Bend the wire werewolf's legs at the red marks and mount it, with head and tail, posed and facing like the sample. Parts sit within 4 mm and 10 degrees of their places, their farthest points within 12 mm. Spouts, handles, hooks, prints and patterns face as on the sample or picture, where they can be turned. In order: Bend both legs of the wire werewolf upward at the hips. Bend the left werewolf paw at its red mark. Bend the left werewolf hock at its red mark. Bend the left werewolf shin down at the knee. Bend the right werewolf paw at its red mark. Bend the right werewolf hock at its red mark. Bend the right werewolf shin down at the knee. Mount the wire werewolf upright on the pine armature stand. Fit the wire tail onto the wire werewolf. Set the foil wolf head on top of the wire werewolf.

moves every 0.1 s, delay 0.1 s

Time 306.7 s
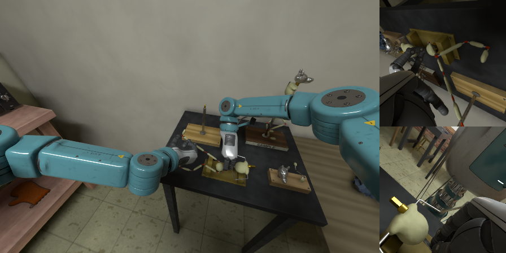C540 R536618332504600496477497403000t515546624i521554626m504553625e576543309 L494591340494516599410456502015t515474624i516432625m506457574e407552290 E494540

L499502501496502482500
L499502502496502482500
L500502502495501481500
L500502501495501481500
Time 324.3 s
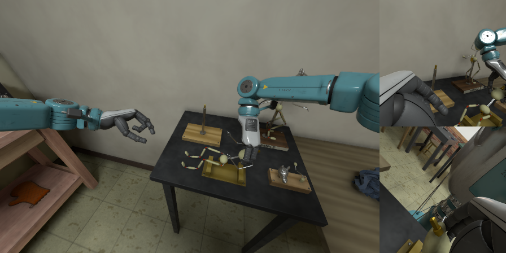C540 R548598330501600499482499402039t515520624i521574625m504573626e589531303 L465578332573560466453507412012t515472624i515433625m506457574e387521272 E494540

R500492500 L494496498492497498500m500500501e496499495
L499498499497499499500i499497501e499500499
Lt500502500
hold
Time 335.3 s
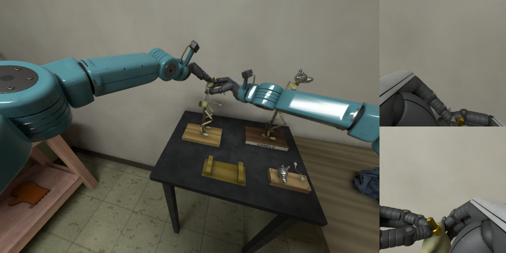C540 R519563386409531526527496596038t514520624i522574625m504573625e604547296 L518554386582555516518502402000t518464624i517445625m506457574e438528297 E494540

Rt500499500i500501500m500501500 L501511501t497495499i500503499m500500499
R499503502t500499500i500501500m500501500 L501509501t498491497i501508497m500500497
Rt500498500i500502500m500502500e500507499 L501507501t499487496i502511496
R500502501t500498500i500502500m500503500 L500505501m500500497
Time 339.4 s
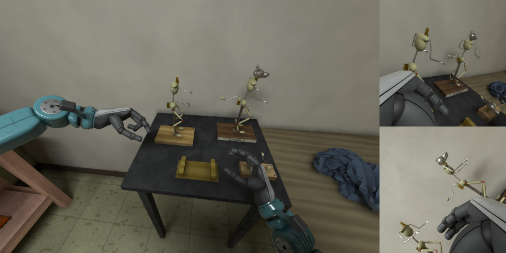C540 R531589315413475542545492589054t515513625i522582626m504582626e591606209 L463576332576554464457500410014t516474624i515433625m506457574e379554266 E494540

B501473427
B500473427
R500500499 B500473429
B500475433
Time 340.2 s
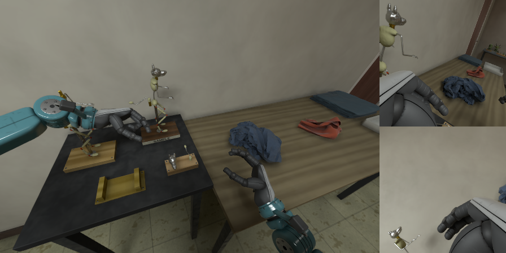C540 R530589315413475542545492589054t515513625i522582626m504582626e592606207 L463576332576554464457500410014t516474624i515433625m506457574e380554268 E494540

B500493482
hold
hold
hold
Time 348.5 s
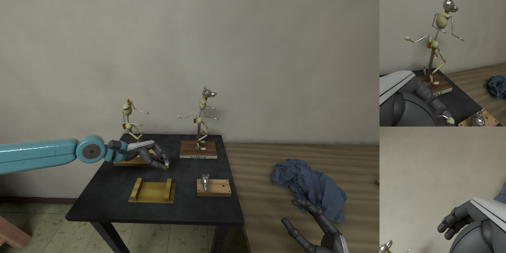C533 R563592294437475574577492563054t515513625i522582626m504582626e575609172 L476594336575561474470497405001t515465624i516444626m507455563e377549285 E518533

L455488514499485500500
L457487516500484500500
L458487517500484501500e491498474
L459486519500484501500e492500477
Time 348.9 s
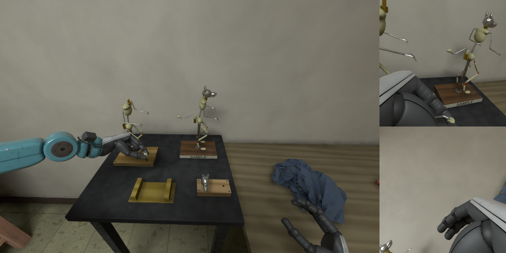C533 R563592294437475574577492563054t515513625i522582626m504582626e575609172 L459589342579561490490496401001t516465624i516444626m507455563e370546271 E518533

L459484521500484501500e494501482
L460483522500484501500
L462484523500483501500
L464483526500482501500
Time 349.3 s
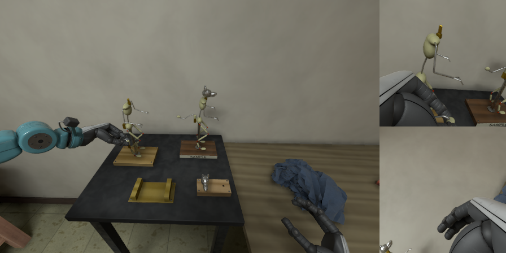C533 R563591294437475574577492563054t515513625i522582626m504582626e575609172 L439581353578562511517496402001t516465624i516444626m507455563e368546262 E518533

L465481528500482501500
L467481529500483501500t501488496
L472482529501484501500
L484487529501487501500
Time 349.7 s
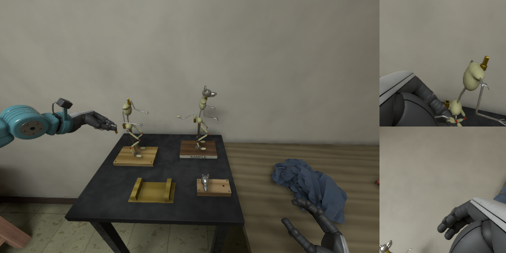C533 R563591294437475574577492563054t515513625i522582626m504582626e575609172 L424574366572563530541496409001t516465624i516444626m507455563e368545262 E518533

L496493529500491501500
L508499528
L514502526
L512505517
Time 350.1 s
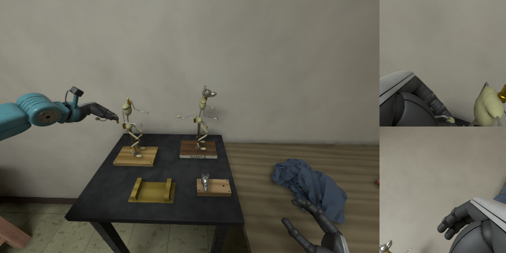C533 R563591294437475574577492563054t515513625i522582626m504582626e575609172 L424571378568563537551497414000t516465624i516444626m507455563e371545272 E518533

L507507509
hold
L500502501
hold
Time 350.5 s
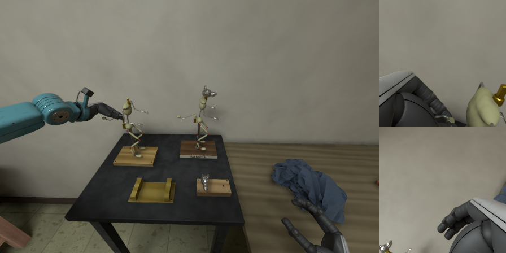C533 R563591294437475574577492563054t515513625i522582626m504582626e575609172 L426573382567564538551497414000t516465624i516444626m507455563e373545277 E518533

hold
L500501499503503502500
L499502498505506504500t500489496
L499504499504504503500
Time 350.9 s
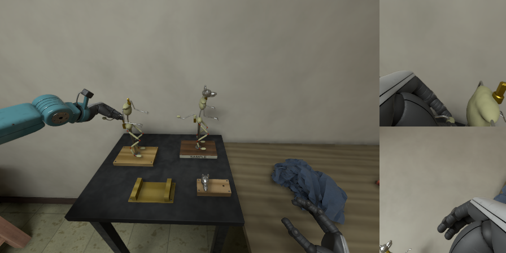C533 R563591294437475574577492563054t515513625i522582626m504582626e575609172 L426574382567564537548500412000t516465624i516444626m507455563e373545277 E518533

L499506500
L500507500
L500506500
hold
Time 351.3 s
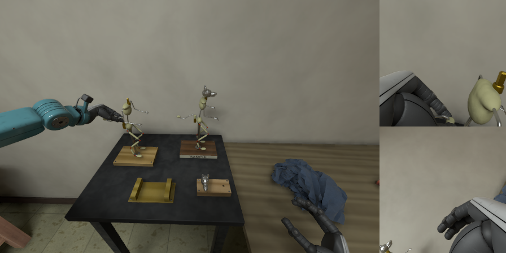C533 R563591294437475574577492563054t515513625i522582626m504582626e575609172 L426576381567564538546503411001t516465624i516444626m507455563e372545276 E518533

hold
hold
L500505500t501483494i503518493
L500508500t501481493i503519492
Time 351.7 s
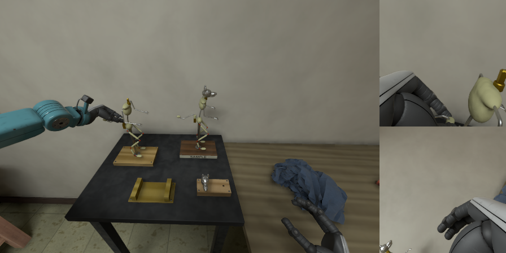C533 R563591294437475574577492563054t515513625i522582626m504582626e575609172 L426576381567564538546503411001t516465624i516444626m507455563e372545276 E518533

L500510500t501480493i503520492
L500512500
L500512500
L500511500t501481493i504520491
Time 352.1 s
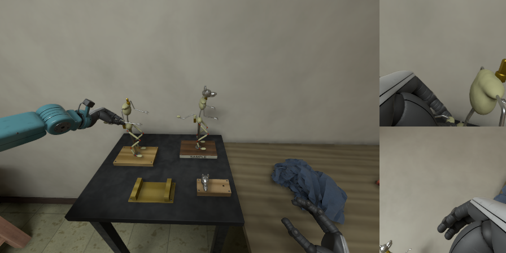C533 R563591294437475574577492563054t515513625i522582626m504582626e575609172 L426579381567564538546503412000t516465624i516444626m507455563e372546276 E518533

L501509500
hold
hold
L501504500499501501500
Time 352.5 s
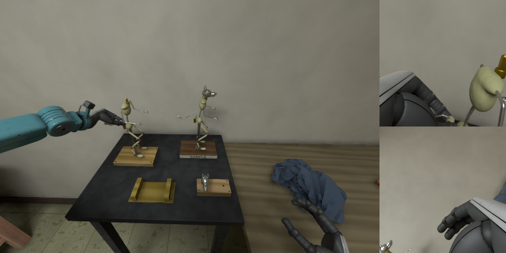C533 R563591294437475574577492563054t515513625i522582626m504582626e575609173 L426580382567563538547504412000t517464624i516444626m507455563e372546277 E518533

L501500500500501502500t500486495i503515494
L501500500t500495499i501505499
L501500500t500501500i499500500
L501499500t500501500i499499500
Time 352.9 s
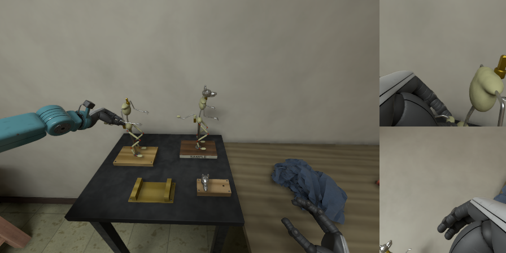C533 R563591294437475574577492563054t515513625i522582626m504582626e575609172 L426580381567564538546505411001t517465624i516443626m507455563e372546276 E518533

L500497500t500502500i499499499
L498489498t500502499i500498499
L494480493t500505499i499493499m500500502
L488480482t499508500i499490500
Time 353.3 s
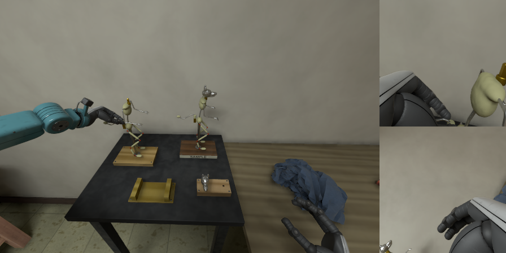C533 R563591294437475574577492563054t515513625i522582626m504582626e575609172 L425578381567564538546505411004t517467624i516442625m507455563e372545275 E518533

L485486472500501500500t499506500m500501507
L490496466500505500500i500496500m500501504e490501468
L500504465500510500500t499501500m500502505e492503470
L512511468500515500500m500501504
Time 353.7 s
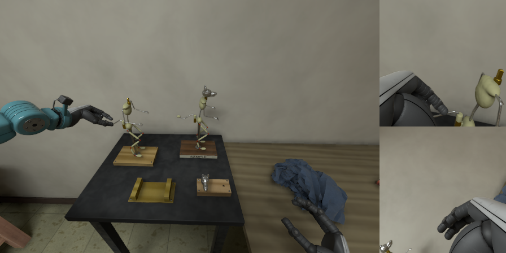C533 R563591294437475574577492563054t515513625i522582626m504582626e575609172 L421572368568564535541505409015t516474624i515432625m507457568e368544264 E518533

L521515471499518500500
L525517473499519500500
L527516474500520501500m500499502
L529515476500520501500
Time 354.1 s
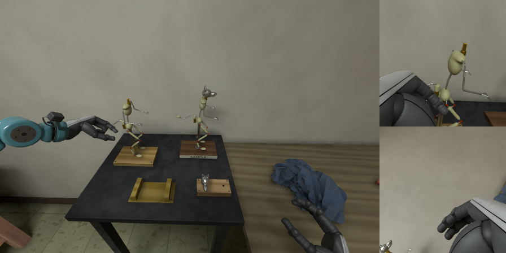C533 R563592294437475574577492563054t515513625i522582626m504582626e575609172 L428578357574565518520505402015t515475624i515432625m507458572e367545258 E518533

L531514477500520500500
L533513479499520500500m499499501
L535512481500519501500
L537512482500519501500
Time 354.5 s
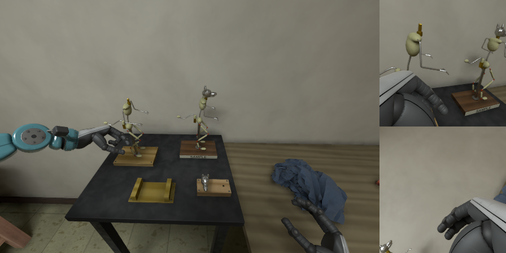C533 R563591294437475574577492563054t515513625i522582626m504582626e575609172 L443585345576565494488504401016t515475624i515432625m506457574e368546261 E518533

L538512483500519500500
L540510486500519500500
L543509487499519501500
L545509489499519501500
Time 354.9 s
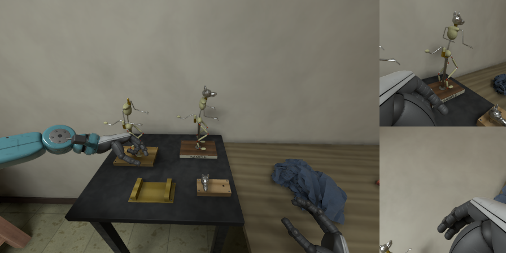C533 R563591294437475574577492563054t515513625i522582626m504582626e575609172 L460589337570566473461504408016t515475624i515432625m506456574e371547271 E518533

L547508490500518500500t500502500i500498500
L549507492500518500500e527499544
L550507493500518500500e532496545
L552506495500518501500e538500545
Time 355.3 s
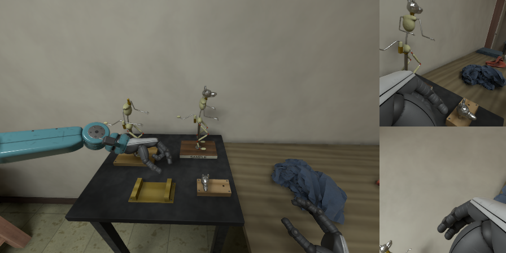C533 R563592294438475574577492563054t515513625i522582626m504582626e575609172 L478593333561566456440503420018t515476624i515430625m506456574e380547289 E518533

L553506497500518501500t500504500i500497500e544505543
L550506499500518500500i500496500e546508538
L544508502500518500500e549513533
L536511506500518501500t500504500i499496500e548521526
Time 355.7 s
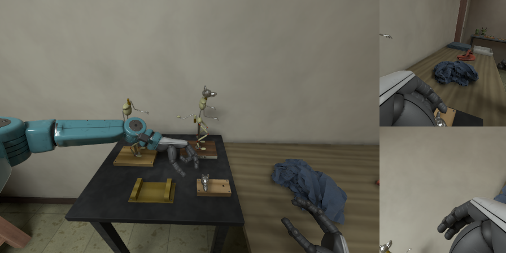C533 R563591294438475574577492563054t515513625i522582626m504582626e575609172 L501596330544566440418503443023t515479624i516427625m506456574e398548308 E518533

L528513509500518500500e547523520
L520516512500518500500i500498500e548524515
L514517515500518500500e551522511
L510515513500516501500e547518507
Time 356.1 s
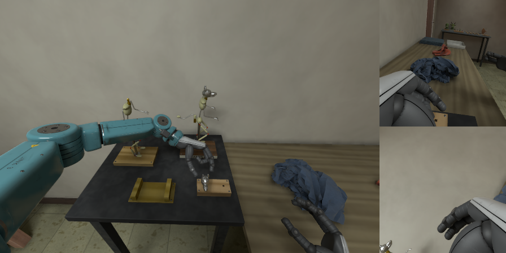C533 R563592294438475574577492563054t515513625i522582626m504582626e575609172 L512601334526566430405502468028t515482624i515424625m506456574e419557317 E518533

L507512510500512501500e539513503
L503507506500506500500
hold
hold
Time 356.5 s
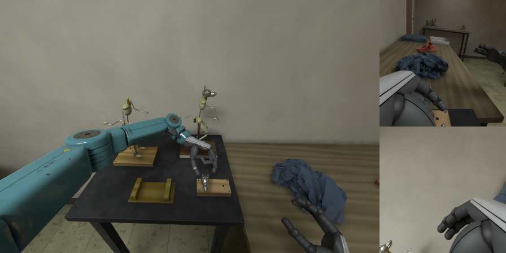C533 R563591294438475574577492563054t515513625i522582626m504582626e575609172 L514606338515566426402502482028t515483624i515424625m506456574e436563319 E518533

hold
L500507500
L500515500t501498500i500502500
L500519499t501497500i500503500
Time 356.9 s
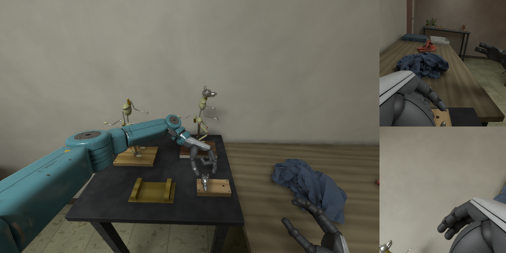C533 R563591294437475574577492563054t515513625i522582626m504582626e575609172 L514608338515566426402502482028t515483624i515424625m506456574e436564319 E518533

L500519499t500494500i500506500m500500497
L500518499t500500501i500501500m501500500
L500514499t500496500i500504500m501500500
L500508499t500502500i500499500m500500502
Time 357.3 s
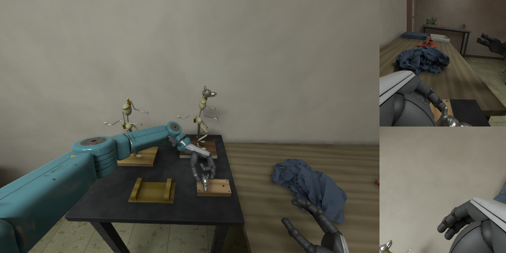C533 R563591294437475574577492563054t515513625i522582626m504582626e575609172 L514615337515566426402502482023t515479624i515427625m506456573e438568318 E518533

Lt500501500
hold
L500500500t500497500i500503500
Lt500495500i500505500
Lt500495500
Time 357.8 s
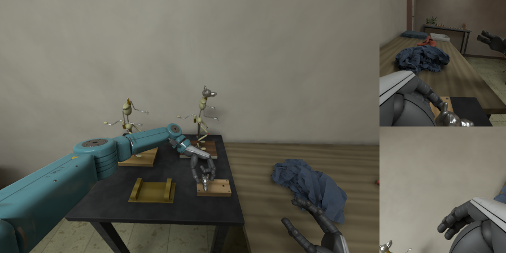C533 R563591294437475574577492563054t515513625i522582626m504582626e575609172 L514617337515566426402502482022t515479624i516427625m506456574e438569318 E518533

Lt500496500i500505500
Lt500496500i500505500
Lt500499500i500502500
Lt500497499i500503499m500500498
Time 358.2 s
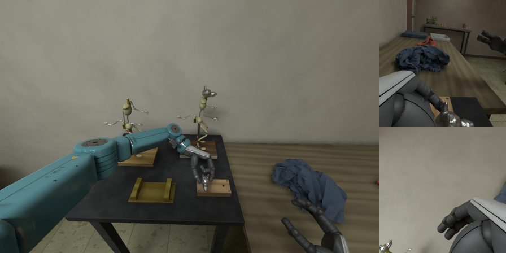C533 R563591294437475574577492563054t515513625i522582626m504582626e575609172 L514617337515566427402502482016t515475624i516432626m506456574e438569318 E518533

L500496500m500500497
L500492500t500494499i500506499m500500497
L500489500m500500497
L500488500m500500497
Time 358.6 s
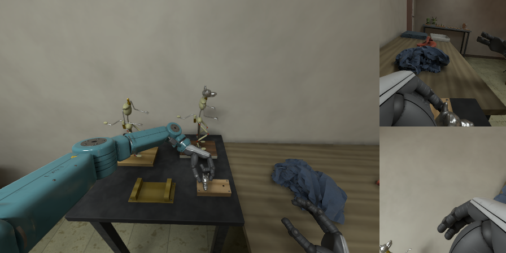C533 R563591294437475574577492563054t515513625i522582626m504582626e575609172 L514615337515566427402502482015t515474624i515433625m506456571e438568318 E518533

L500487500m500500497
L500488500t501494499
L500493500m500500498
hold
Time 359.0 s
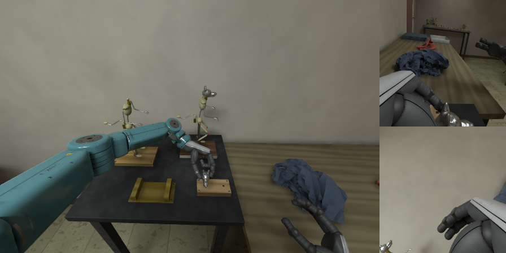C533 R563591294437475574577492563054t515513625i522582626m504582626e575609172 L514610337515566427402502481015t515474624i515433626m506456568e436566318 E518533

Lt500494499i501506499
hold
L500499500i501507498
L498494497500497500500m500500499
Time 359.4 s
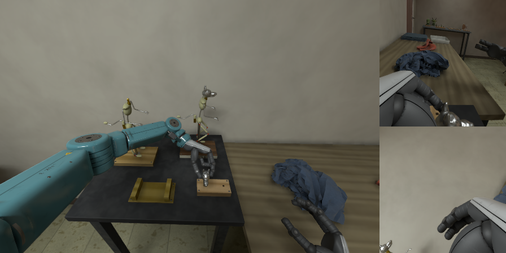C533 R563591294437475574577492563054t515513625i522582626m504582626e575609172 L514609337515566427402502481014t515474624i515433626m506456567e436566318 E518533

L496488494500493500500e474491499
L491480490499488499500t501493499
L488473487499484499500
L482469488499481499500
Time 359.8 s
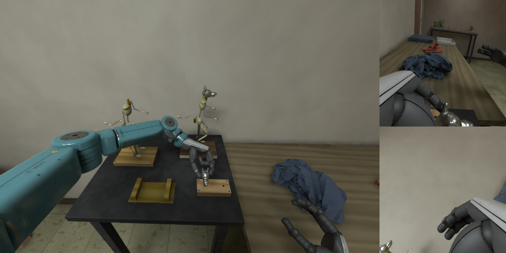C533 R563592294437475574577492563054t515513625i522582626m504582626e575609172 L512604335523566428404502472015t515474625i515433625m506456566e425563318 E518533

L478468491499481498500
L473469495498482498500
L468468499498482498500
L463469503499482498500e456479471
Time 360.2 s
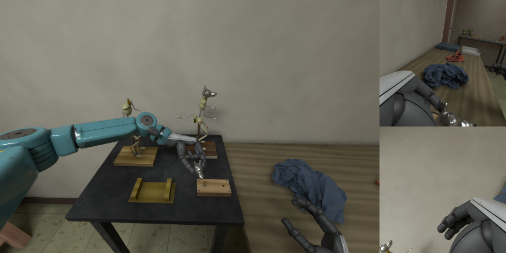C533 R563592294437475574577492563054t515513625i522582626m504582626e575609172 L504591332543564437416503446014t515474625i515433625m506456566e403556310 E518533

L460469507499482499500
L459470510498481499500
L459471512499481498500
L459472515499482498500
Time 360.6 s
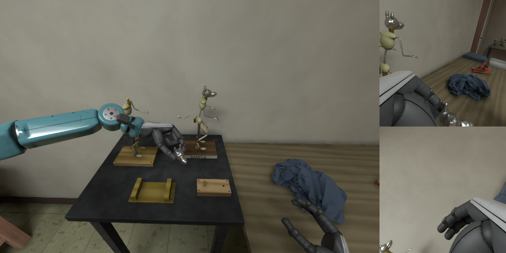C533 R563591294437475574577492563054t515513625i522582626m504582626e575609172 L488577335560562450434504425014t515474625i515433625m506456566e385548297 E518533

L460472517499482499500
L461474519498482499500
L462474521499482499500
L463475523499482499500
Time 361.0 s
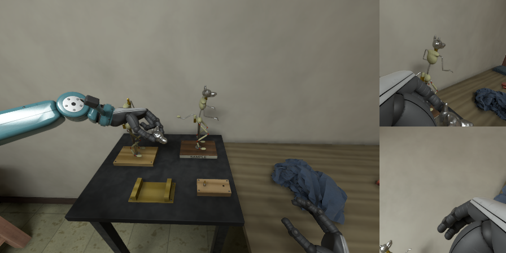C533 R563591294437475574577492563054t515513625i522582626m504582626e575609172 L471565342573560468457504410014t515474625i515433625m506456566e376545283 E518533

L464476525499481499500
L466477527499481499500
L466477529499481499500
L466478531499481498500
